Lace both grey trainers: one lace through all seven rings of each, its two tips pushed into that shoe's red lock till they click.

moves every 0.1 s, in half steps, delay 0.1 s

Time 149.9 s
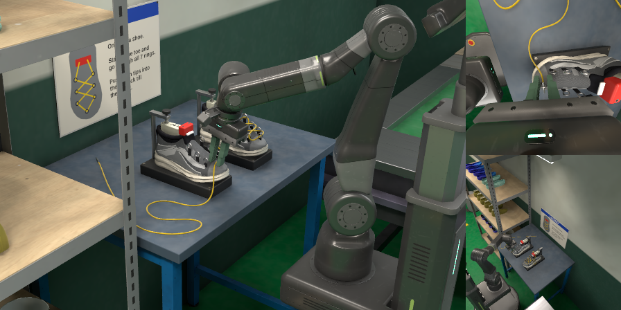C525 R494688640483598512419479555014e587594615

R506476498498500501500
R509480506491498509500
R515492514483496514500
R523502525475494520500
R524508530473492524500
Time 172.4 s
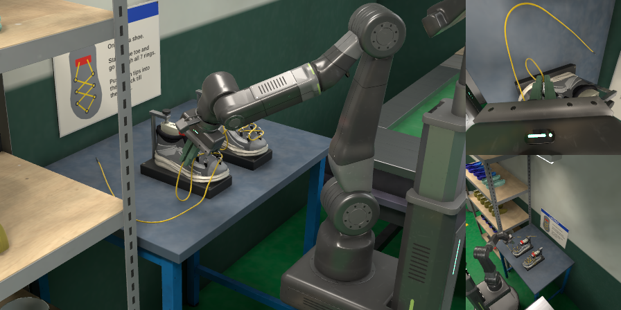C525 R475684633462589527428454552004e580593616

hold
R501500502500500500500
R500500500
hold
hold
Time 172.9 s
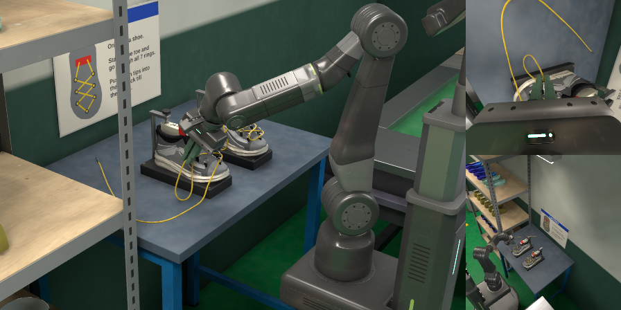C525 R476684635461588527428453550004e581593616

R506500508
R510500515
R514500520
R515500521
R515498521
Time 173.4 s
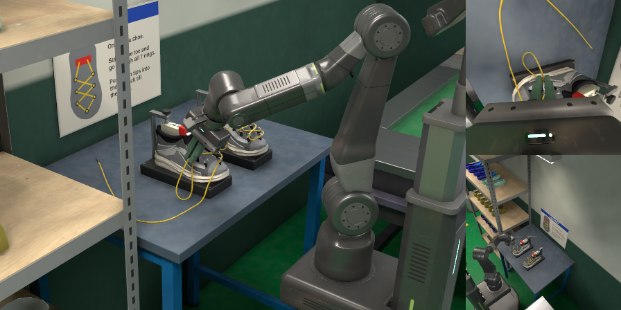C525 R478685638461588527428453550004e583593616

R513498518
R508500511
hold
hold
hold
R500500500500500500510
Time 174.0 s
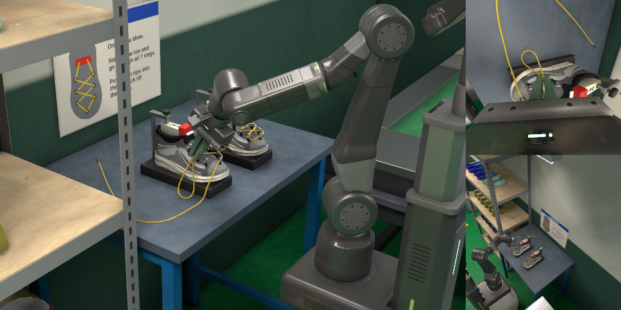C525 R480684641461588527428453550004e585594616

R500500500500500500509
hold
hold
hold
hold
R503492498
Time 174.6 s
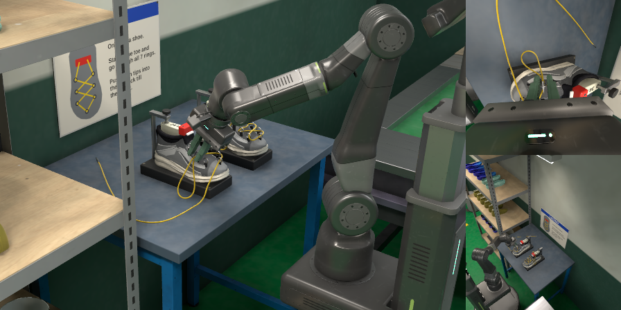C525 R480684641461588527428453550013e585594616

R511480495502500499500
R516476498507504493500
R518484512514510485500
R516498523519514482500
R511510526517514483500
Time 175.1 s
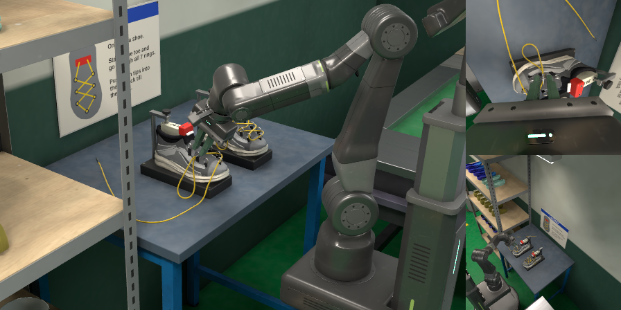C525 R483680642469588535427454551013e587594616

R505518524514508488500
R498522518505504494500
R497518510
R498510504
R501502502
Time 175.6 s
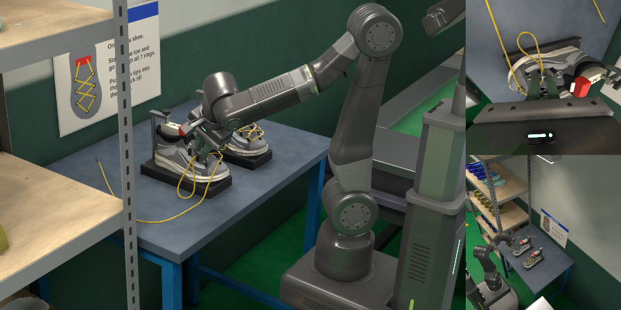C525 R484685647478588543426456551013e579593615

hold
hold
hold
R500500500500500500487
hold
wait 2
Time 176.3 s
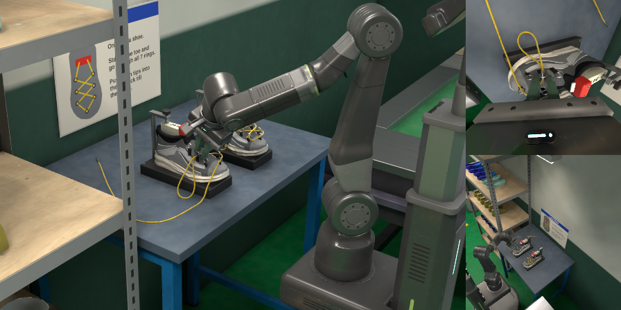C525 R484685647478588543426456551006e578593615

hold
hold
R505498507
R514492517498500501500
R521476519495504503500
R522456517492512506500
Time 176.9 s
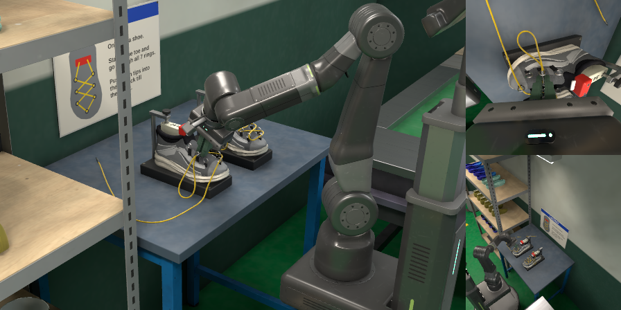C525 R485684648478588542426456551004e580593615

R519436521489516508500
R518418536487518509500
R520404552484520509500
R521394561484522509500
R521390564483522510500
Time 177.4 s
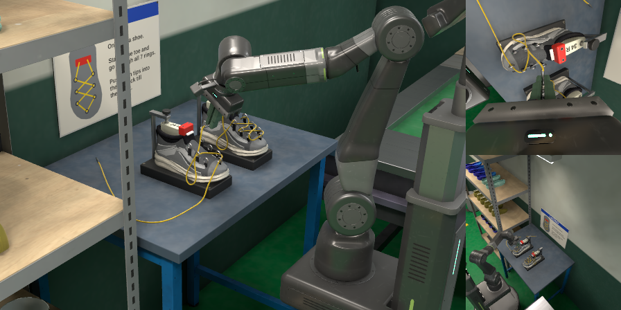C525 R491666657476591535438458566004e591594614

R521388564483522510500
R521388564484522509500
R519388565484522509500
R518396561484520509500
R517410554486518508500
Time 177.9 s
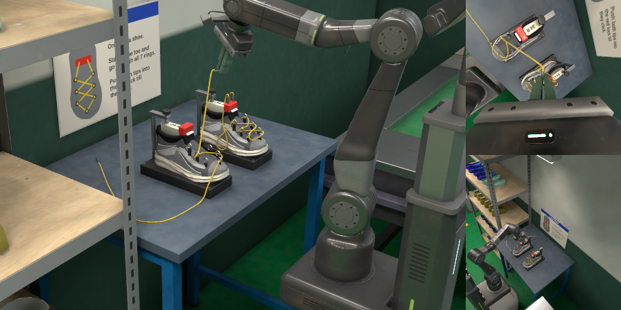C525 R496635674474593525457466584004e588594610

R513430542490516507500
R510456527493514505500
R504488512494514502500
R500520500493518500500
R497556492492526499500
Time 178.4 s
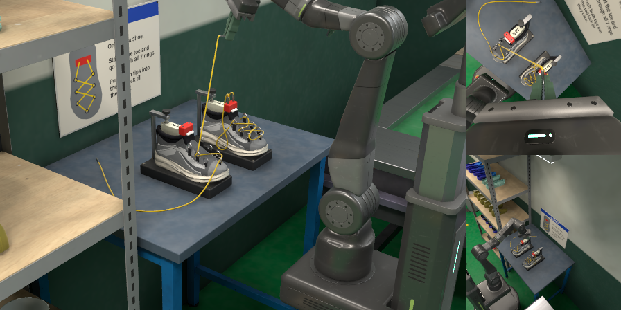C525 R500620684472594520472472592004e580593612

R494584485489536498500
R492608479486544500500
R493622476483552500500
R494628475482554498500
R491630474482556498500
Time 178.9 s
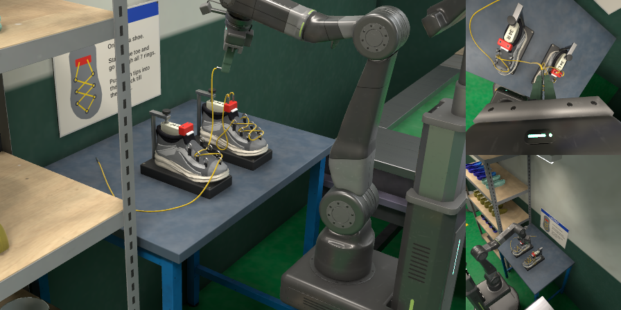C525 R498644679480596517507484598004e582593612

R495630472482554498500
R504628468483548497500
R517618466487538495500
R532602462488528494500
R543590460491516494500
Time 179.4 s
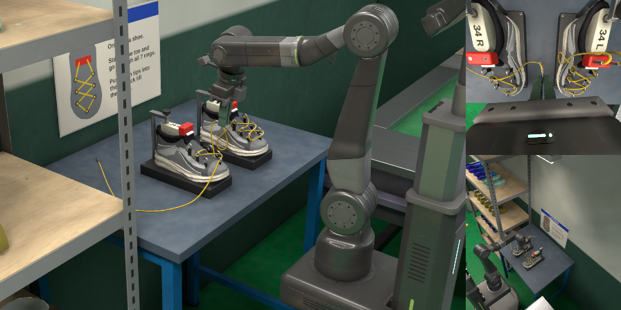C525 R498679671489599509550497587004e576593615

R553582457493508493500
R560576457491504491500
R563572458493500490500
R557562462494500492500
R547544466497500495500
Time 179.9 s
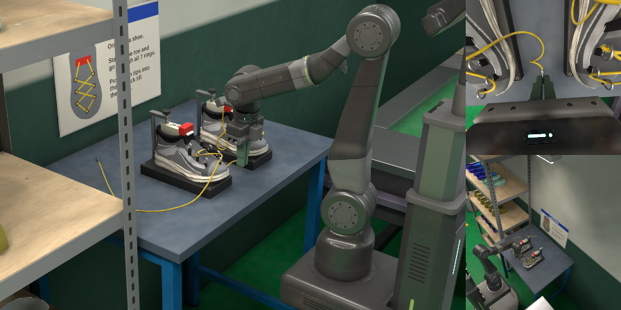C525 R513701660497600502557500582004e578593614

R538528473498500497500
R529516479
R520508486
R510502493
hold
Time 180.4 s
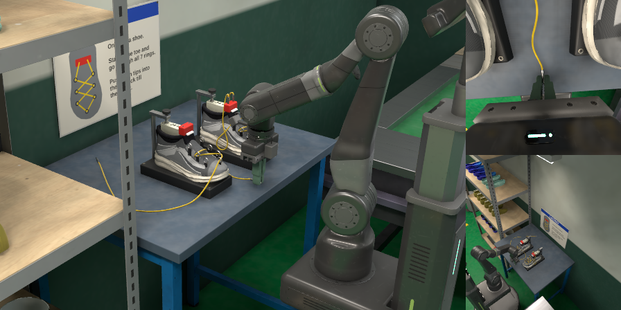C525 R522709653500600500557500582004e583594613

hold
R498500501500500500510
hold
hold
hold
R498498501
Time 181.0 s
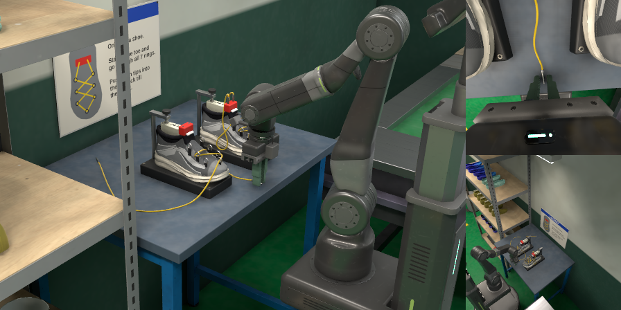C525 R522709653500600500557500582014e583594612

R489500508
R477500516
R472502520
R477504516
R487504509
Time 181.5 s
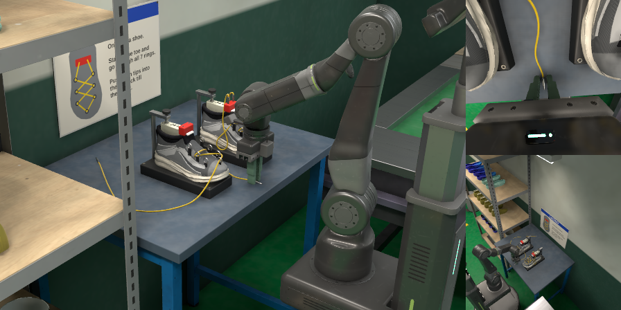C525 R518709656500600500557500582014e578593614

hold
hold
hold
hold
hold
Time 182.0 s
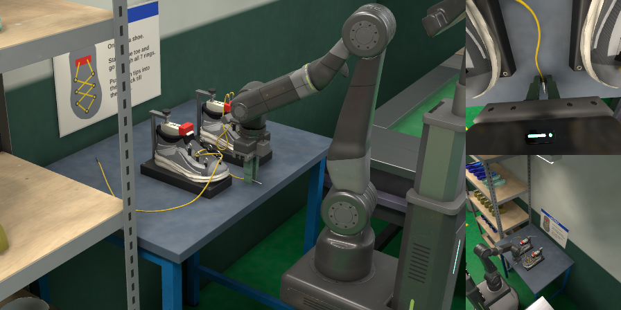C525 R517709657500600500557500582014e576593615

hold
R498502501500500500486
hold
hold
hold
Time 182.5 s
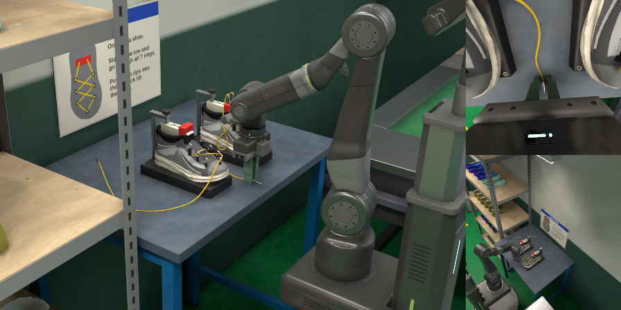C525 R517709657500600500557500582014e575593615

hold
hold
R500496500501504502500
R500478500503518508500
R497456502505536514500
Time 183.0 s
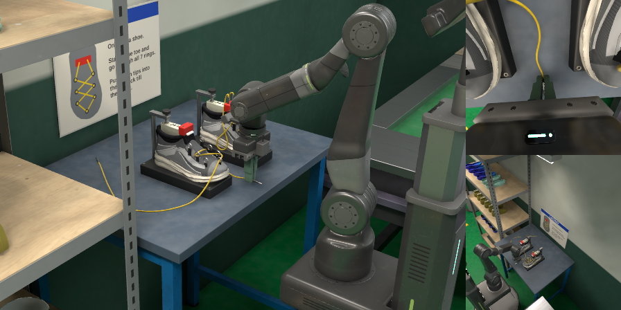C525 R516709657499600501559500580004e576593615

R489436505505554521500
R480428509504568527500
R469432512500576532500
R458442517497578537500
R449452521493576539500
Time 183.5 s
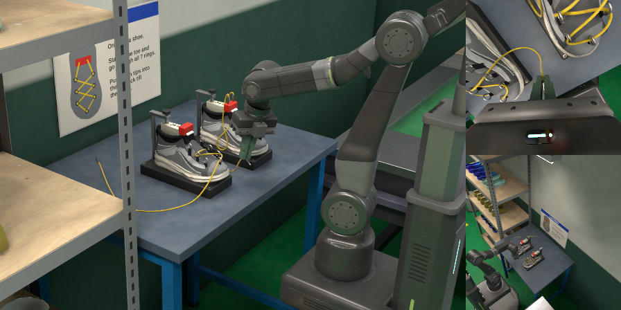C525 R511692660478597510592517535004e592595609

R444460525492576540500
R442464526490576541500
R444468525492572540500
R451472520493562535500
R458482513494546526500
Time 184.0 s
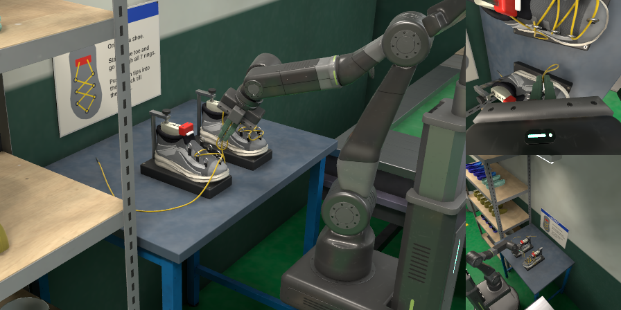C525 R496681666456586526581550469004e596595608

R467494502497528517500
R477502495499514508500
R489504495
hold
R500500500
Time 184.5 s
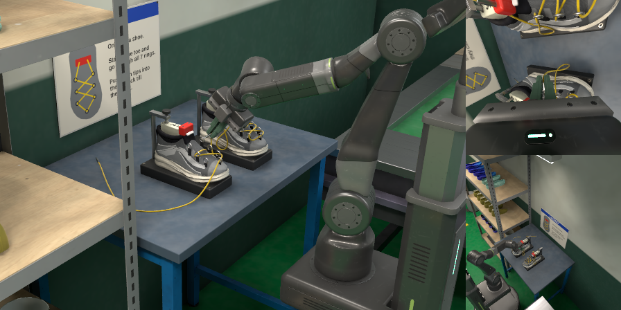C525 R490680666453582533568557454004e593595611

hold
hold
R495500493
R491500484
R488500479
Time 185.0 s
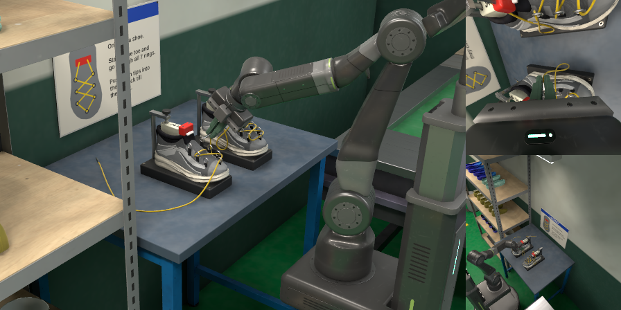C525 R489680665453582533568557454004e593595611

R485500479
R486500480
R488500484
R493500490498500501500
hold
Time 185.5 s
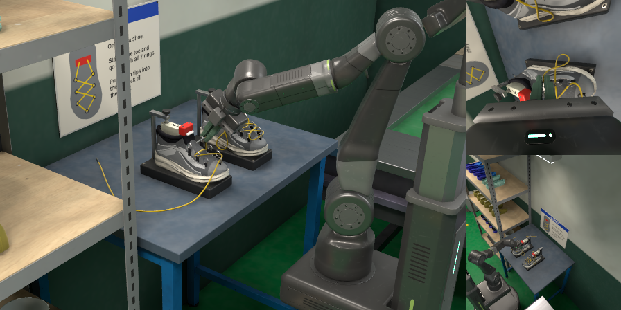C525 R486680660453582533568557454004e592594612

hold
hold
R500500500500500500510
R500500500500500500509
hold
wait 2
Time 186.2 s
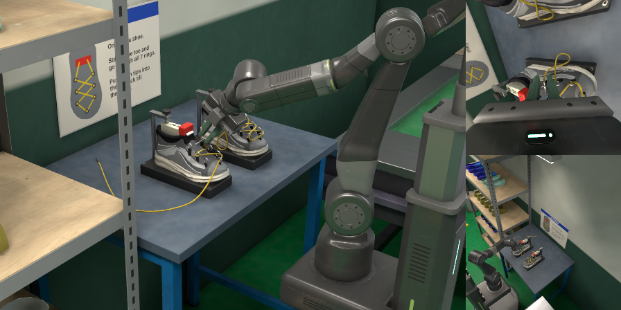C525 R486680660453582532567557453014e592594612

hold
R505492497
R511480492500500503500
R510478486498494511500
R500488476495486521500
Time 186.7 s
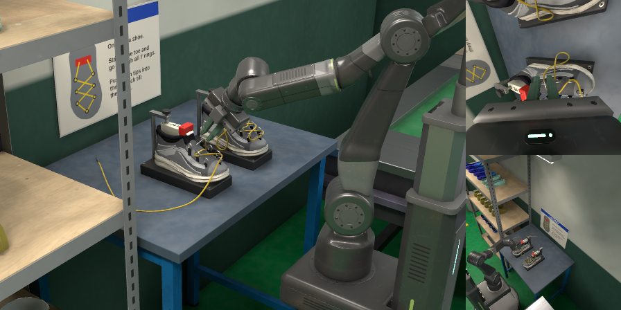C525 R487678659451581532567558454013e595595612

R489500474493484525500
R481510479493484525500
R477518489496490518500
R480520499
R485516503
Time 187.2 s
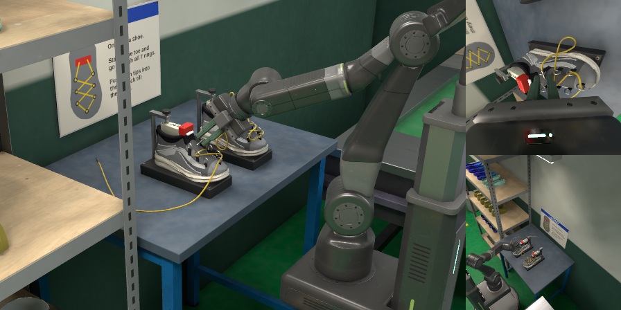C525 R483679654433571521560568458013e599596611

R492508503500498500500
hold
hold
hold
R500500500500500500487
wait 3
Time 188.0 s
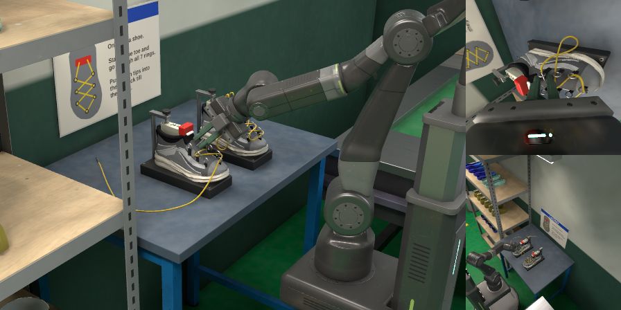C525 R482681654433571521560569459013e596595611

hold
hold
R497496495
R493492483500500497500
R494478477503496493500
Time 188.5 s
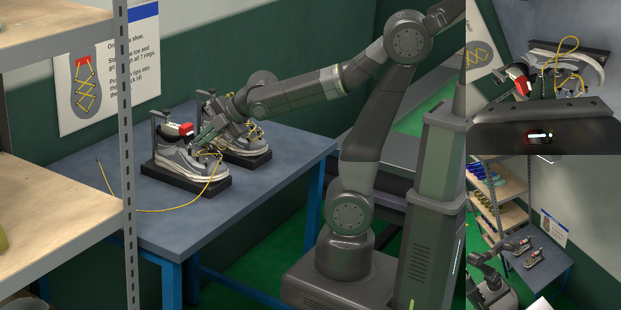C525 R482681654433571521560569459004e596595611

R503460483506492488500
R509440499508488484500
R510424517509486481500
R509408533508486477500
R508390543510484476500
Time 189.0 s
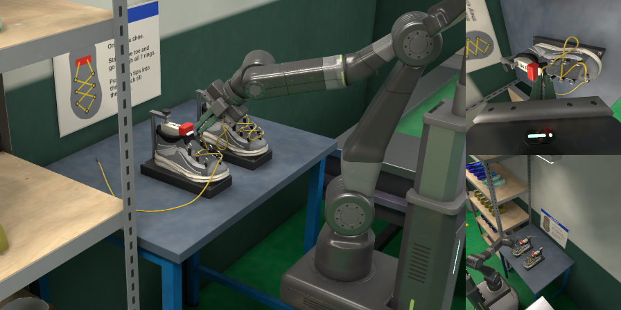C525 R482668652440578520571563468004e601596611

R510380549509482474500
R511378551509480474500
R511378551509480474500
R513378552510482476500
R511384551510484476500
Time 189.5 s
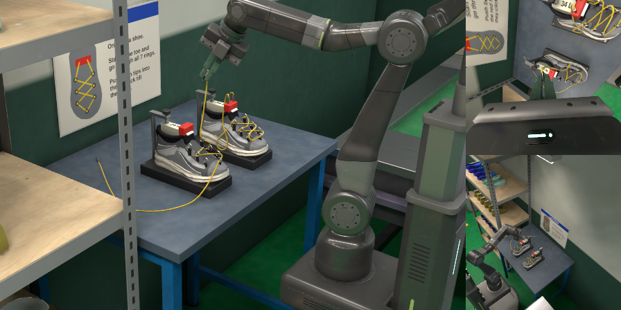C525 R486636665456588518588546487004e591595610

R511394546508484477500
R508414539508486480500
R506438530507488485500
R504472517506490491500
R503508508503488493500
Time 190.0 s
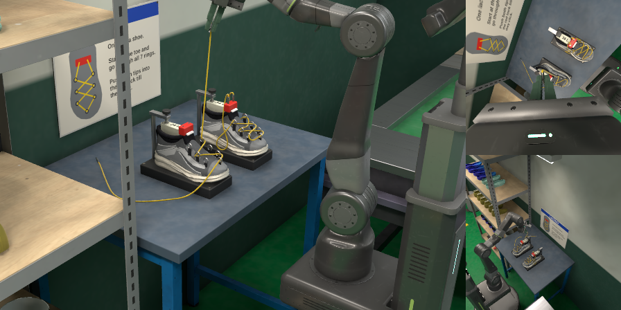C525 R488611676471594519596529503004e574593616

R503544500503480493500
R502576499503470490500
R503604498504462488500
R503624498505456487500
R503634498504452485500
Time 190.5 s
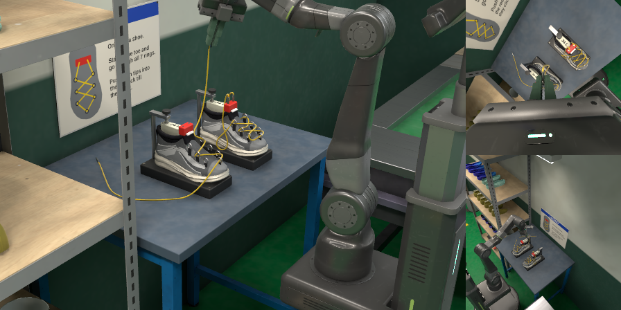C525 R489625677475596515594521526004e576593615

R503634498504450485500
R503634498504450485500
R508634497504452485500
R514630492504456485500
R524622483502462486500
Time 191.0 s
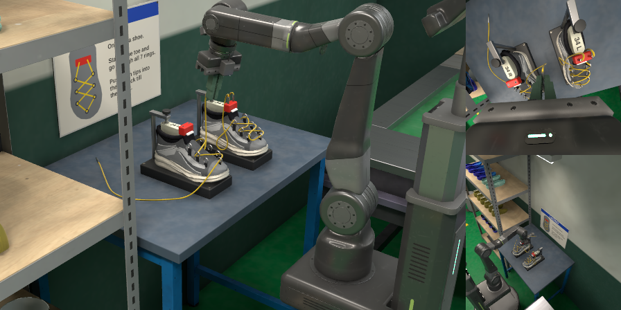C525 R490662676483598509575507566004e574593616

R538608473499472488500
R550594467497482490500
R560580460495490489500
R567572453495496489500
R570568450494498492500
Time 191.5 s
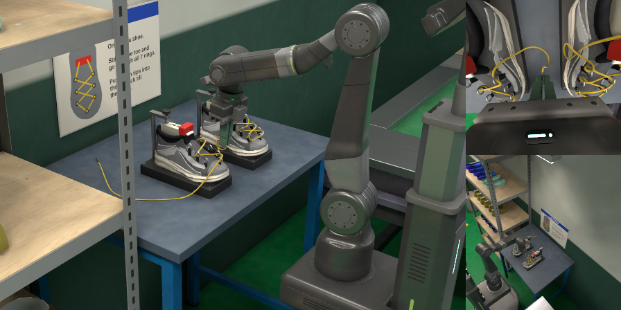C525 R501691669493600505557500582004e573593617

R570564453494500492500
R563554458495500493500
R551542464497500495500
R541528471498500497500
R531516478
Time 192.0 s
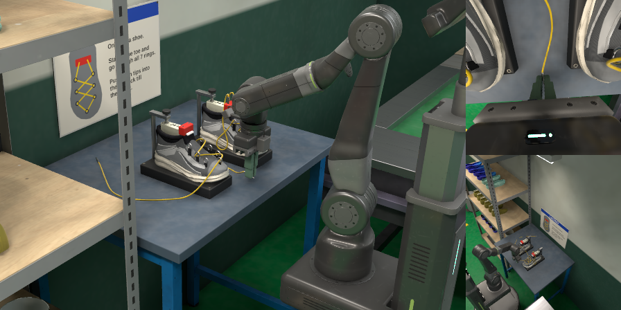C525 R518707657499600501557500582004e579593614

R521506485
hold
hold
hold
hold
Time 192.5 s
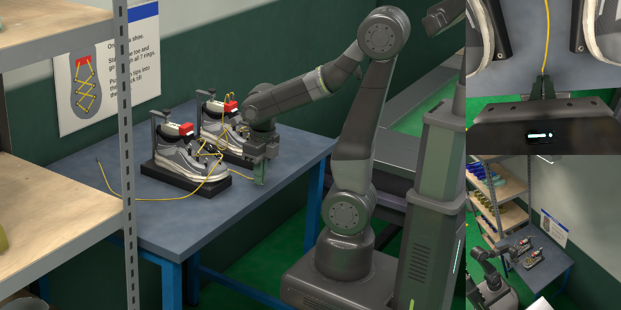C525 R523709653500600500557500582004e583594612

R500500500500500500510
hold
hold
hold
R498500501
R490500507
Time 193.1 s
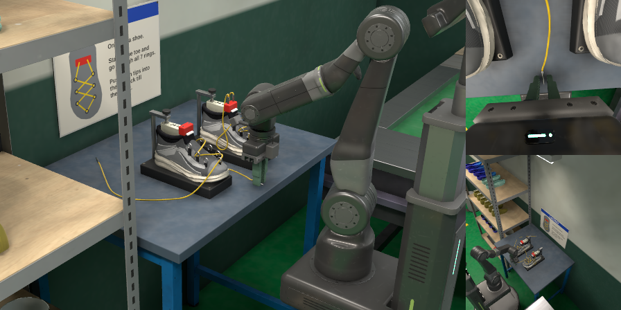C525 R523709653500600500557500582014e583594612

R480500514
R480502514
R484504512
hold
R497502502
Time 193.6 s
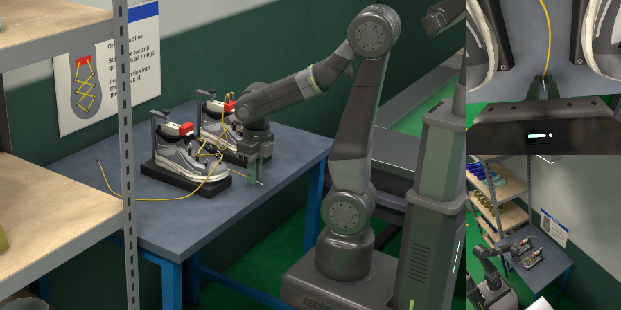C525 R519709656500600500557500582014e578593614

hold
hold
hold
hold
R500502500500500500486
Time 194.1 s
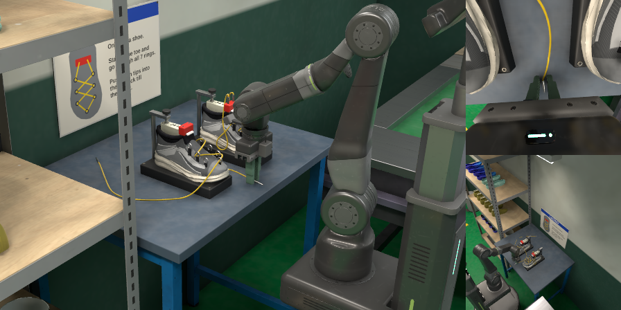C525 R518709656500600500557500582014e577593615

hold
hold
hold
hold
R497488502501488504500
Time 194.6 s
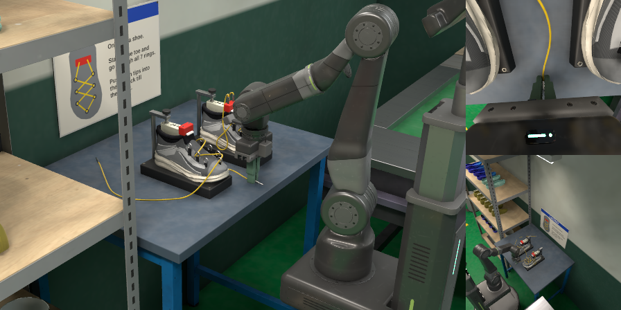C525 R518709656500600500557500582004e577593615

R490470507503474510500
R481444511504456517500
R473424514506440523500
R462410515508434536500
R452404512509438550500
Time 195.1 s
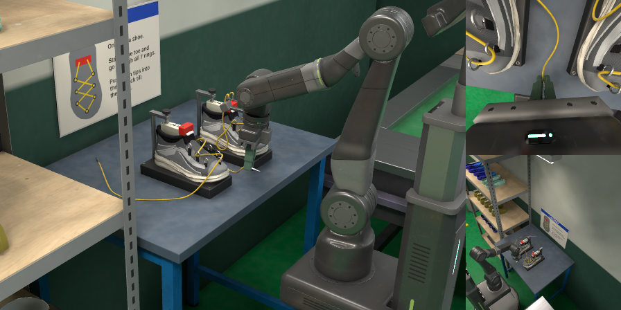C525 R514698658488599501528503596004e586594611

R440406506506452564500
R432410501502468575500
R430414501496482581500
R430418501494492585500
R431422500490498586500
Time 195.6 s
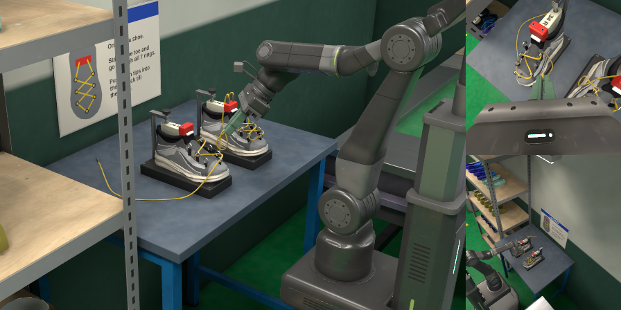C525 R498673660434574492488501599004e595596599

R436424499489498584500
R443440499490500573500
R448458500493500559500
R457486498495500541500
R464510498495500523500
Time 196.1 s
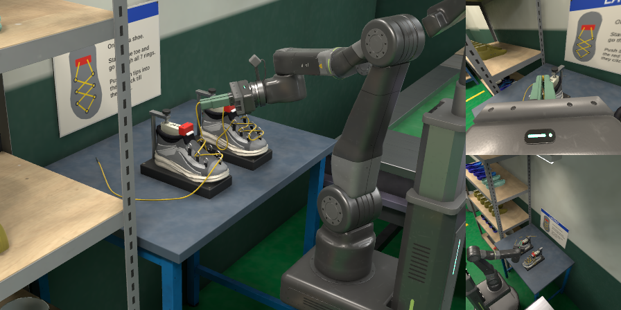C525 R482656660402514488487499599004e584594603

R472522495497500510500
R479522495500498503500
R489516495
hold
hold
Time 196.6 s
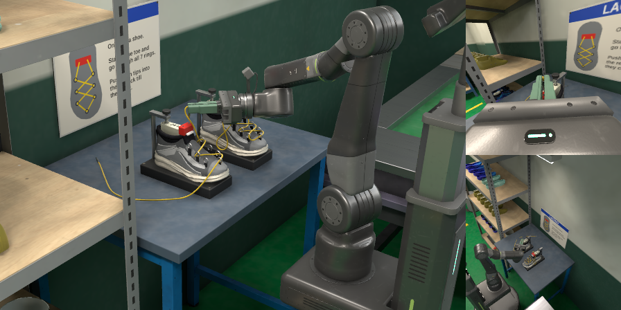C525 R475659659401503487487500599004e577593613

R499500498
hold
R500504500
R500508500
R500510500
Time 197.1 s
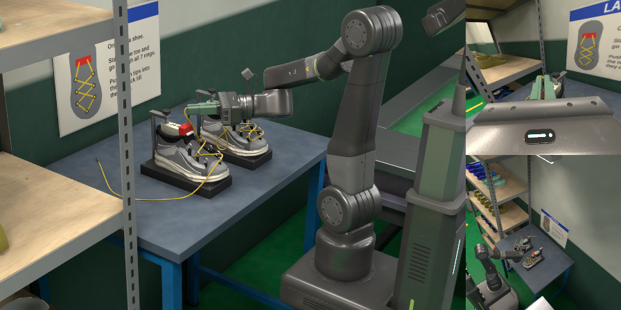C525 R475660659401503487487500599004e577593614

R500510500
hold
hold
hold
R500506500
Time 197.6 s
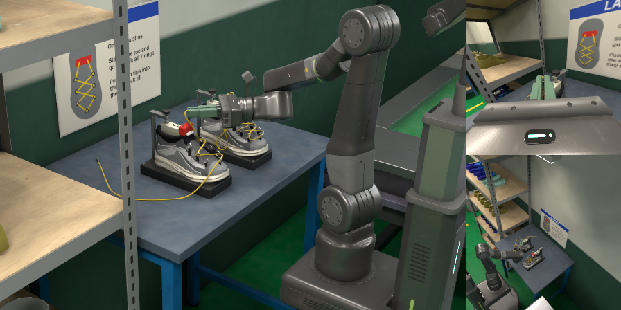C525 R475662659401503487487500599004e576593615

R500512500
R500514500
R500514500
R500518500
R500520500
